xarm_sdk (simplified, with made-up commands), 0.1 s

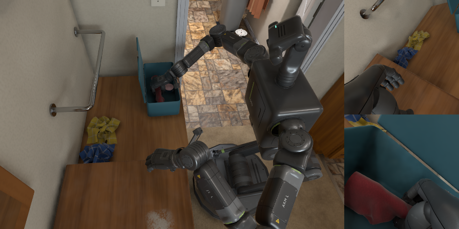R 517 -323 27, 13 0 -99, 99 3 13, 3, tips 15 27 123, 22 46 124, 4 44 124, -13 47 122, -27 68 109. L 488 213 223, 0 0 -100, -90 43 0, 55, tips 15 -12 124, 21 -82 125, 4 -82 125, -12 -82 121, -27 -84 109. Base. Camera 502 571 1021, -6 -60 -80, -100 5 3
right.set_servo_cartesian([517.3, -323.4, 26.5, 172.3, 0.0, 91.7])
right.set_gripper_position(26)
right.move_thumb(14.7, 27.4, 123.0)
right.move_index(21.7, 46.3, 124.1)
right.move_middle(4.3, 44.2, 124.5)
right.move_ring(-12.5, 46.8, 121.9)
right.move_little(-27.2, 68.1, 109.1)
left.set_servo_cartesian([488.3, 212.6, 223.4, -179.8, 0.1, -115.3])
left.set_gripper_position(486)
left.move_thumb(14.7, -11.8, 124.4)
left.move_index(20.9, -81.7, 125.1)
left.move_middle(3.7, -81.6, 125.2)
left.move_ring(-12.5, -82.1, 121.4)
left.move_little(-27.4, -84.2, 109.2)
base.move(0.0, 0.0, 0.0)

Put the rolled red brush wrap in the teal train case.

right.set_servo_cartesian([516.4, -324.0, 22.7, 172.3, 0.0, 91.7])
right.set_gripper_position(1)
right.move_thumb(16.0, 39.2, 120.2)
right.move_index(20.2, 39.1, 121.2)
right.move_middle(4.5, 41.9, 123.3)
right.move_ring(-12.1, 44.9, 121.0)
right.move_little(-27.9, 68.7, 109.0)
left.set_servo_cartesian([488.2, 212.6, 223.5, -179.8, 0.0, -115.3])
left.set_gripper_position(484)
left.move_thumb(14.7, -12.0, 124.3)
left.move_index(20.9, -82.3, 125.1)
left.move_ring(-12.5, -82.2, 121.4)
left.move_little(-27.5, -84.3, 109.2)
base.move(0.1, -0.2, 0.0)
